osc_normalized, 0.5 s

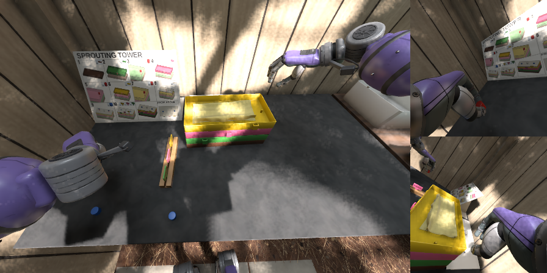R 596 -380 207, 29 23 -93, 53 77 36, 20, tips 15 29 124, 20 64 125, 4 64 125, -12 65 121. L 460 248 121, 34 14 -93, -74 -58 -36, 5, tips 15 -32 124, 16 -59 125, 6 -45 64, -11 -42 56. Base. Camera 169 -16 481, 61 -13 -78, -21 -98 0

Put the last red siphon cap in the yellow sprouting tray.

[0.000, 0.000, 0.000, 0.000, 0.000, 0.000, 0.57, 0.000, 0.000, 0.000, 0.000, 0.000, 0.000, 0.000, 0.000, 0.000, 0.000, 0.000, 0.000, 0.218, -0.493, 0.163, 0.002, -0.008, -0.120, 1.00, 0.000, 0.000, 0.000, 0.000, 0.000, 0.000, 0.000, 0.000, 0.000, 0.000, 0.000, 0.000, 0.000, 0.000, 0.000]
